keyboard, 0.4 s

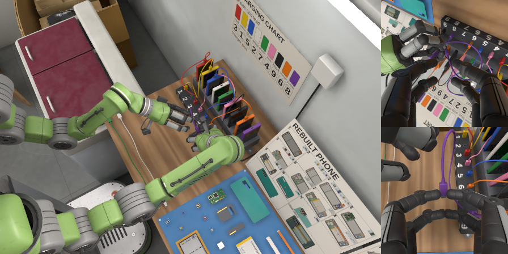R 19 1016 429, -29 81 52, 87 0 49, 7, tips 18 -12 131, 18 10 131, -18 6 130, -18 -6 130. L -30 943 456, 78 62 0, -42 52 74, 23, tips 19 20 146, 18 -19 147, -18 -20 147, -18 20 147. Base. Camera 1172, -1 91 42, 100 2 0

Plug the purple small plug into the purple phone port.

R> x7 L> d1 f1 w1
